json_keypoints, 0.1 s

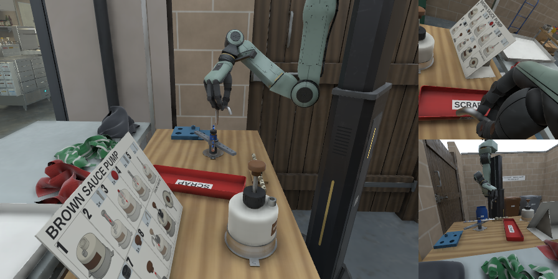R 301 212 276, -15 -1 -99, 5 100 -1, 7, tips 20 42 148, 31 69 150, 9 68 150, -14 51 67. Base. Camera -317 974 531, 62 -69 -38, -74 -67 1
{"arm": {"points": [318.3, 212.8, 394.4, 300.2, 198.8, 275.9, 301.5, 225.6, 275.6], "thumb": [19.7, 42.5, 148.3], "index": [31.1, 68.6, 149.8], "middle": [8.7, 68.3, 149.8], "ring": [-13.5, 51.4, 67.0]}, "base": [0.0, 0.0, 0.000]}

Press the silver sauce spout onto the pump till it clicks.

{"arm": {"points": [274.0, 239.1, 401.8, 255.8, 228.3, 283.3, 254.9, 248.3, 283.3], "thumb": [21.0, 56.4, 143.6], "index": [29.8, 62.0, 147.7], "middle": [7.7, 59.3, 145.8], "ring": [-13.5, 51.0, 67.2]}}
